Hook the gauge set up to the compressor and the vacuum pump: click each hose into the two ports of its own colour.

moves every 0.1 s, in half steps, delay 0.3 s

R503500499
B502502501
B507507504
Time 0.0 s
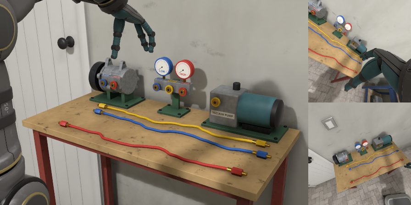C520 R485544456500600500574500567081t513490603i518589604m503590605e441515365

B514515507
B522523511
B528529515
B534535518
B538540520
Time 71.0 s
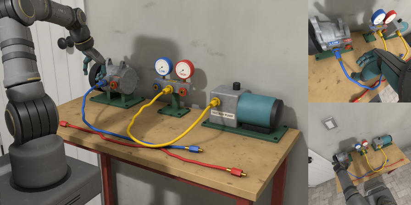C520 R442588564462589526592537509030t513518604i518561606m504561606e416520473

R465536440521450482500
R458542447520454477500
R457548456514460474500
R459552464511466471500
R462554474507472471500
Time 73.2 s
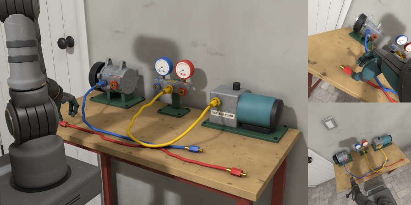C520 R421617541491597523563488577030t513518604i518561606m504561606e423516459

R498530503
R498530503
R501524503
R502516501
hold
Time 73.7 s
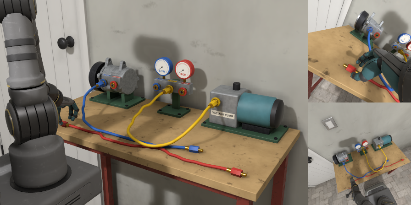C520 R420622542491597523563488576030t513518604i518561606m504561606e419517465

hold
hold
R502502501t500502501i500496500m500496500
Rt500504501i500494500m500494500
Rt500504500m500494499
R502504501t500506500i500494500m500494500
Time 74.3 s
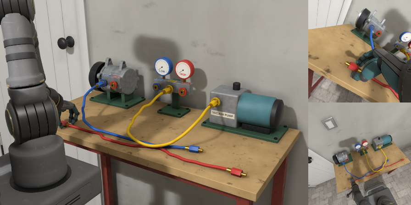C520 R420624542491597523563488576030t513518604i518561606m504561606e418518467

Rt500507500i500494500m500494500
Rt499506500i500494500m500495500
Rt499507500i500497500m500494500
Rt499501499i500499499m500494499
Rt500512496i499491497m500497498
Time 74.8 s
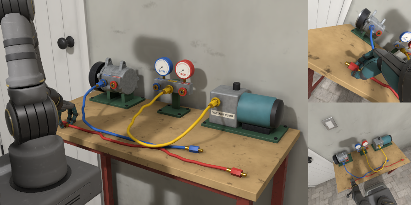C520 R420624542491597523563488576016t513523605i518552606m504551606e418518467

R502504501500500500500t502528488i498481492m500492495
Rt505542477i498473486m500488493
Rt506543475i499470484m501486493
Rt506541476m501486493
R503500499t505538478i499471484m501487493
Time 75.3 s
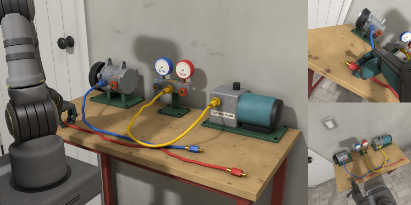C520 R420625542491597523563488577011t513526604i516551605m503549605e418518467

R502494501t504535481i499472486
R503484502t505536481i499473487m502487494
R507460507t504533484i499475488m501488494
R513436518t503526490i499480492m501491496
R521414535499504502500t502524490
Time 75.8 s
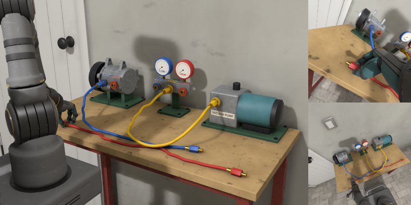C520 R420624542491597523563488576010t513527604i517551606m503549605e418518467

R528402553496506502500t502526490
R534400574495510504500t502528488i504478491m501491496
R539406587495514504500t502531486i503476489m501490495
R541420588494522506500t502532485i503475489
R542436579492532509500t500531485
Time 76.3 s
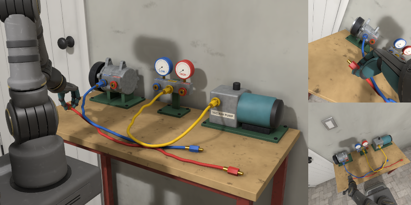C520 R424608549491597522566489575011t514527605i513552606m503548605e424516459

R541456562491544513500
R540472545491552518500
R539484532490560520500e474520559
R540490526490564520500
R539494525490566520500
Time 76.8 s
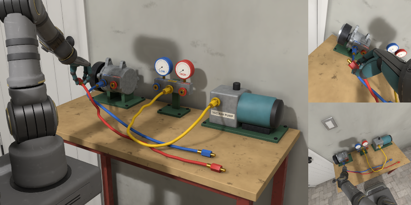C520 R433593567488597519584500554010t515527605i518552606m504548605e420518469

R541496521493566519500
R539504518494566517500
R536512511496566514500
R532524506497568512500
R531532503499568509500t505531485m500487494
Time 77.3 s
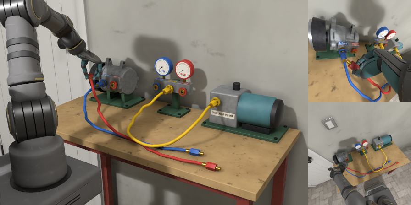C520 R442592572483597520598516507011t513527604i518551606m504550606e416524483

R531536501500570507500
R529536499500568507500
R526532500500564507500
R522528500498556506500
R517522499500542504500t504525490i498480492m502489495
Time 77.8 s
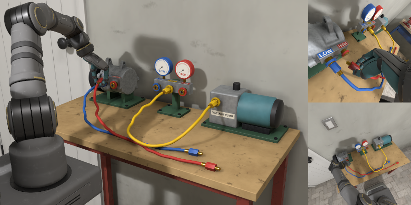C520 R448598574487596526589523461011t511527604i518551606m502550606e415531492

R513514499501528503500t504524491i498482493m502490496
R508506498t504525490i497481492m502489495
R506502499500506500500i496484493
Rt506528489i500480492
Rt507531486i500479490m500488494
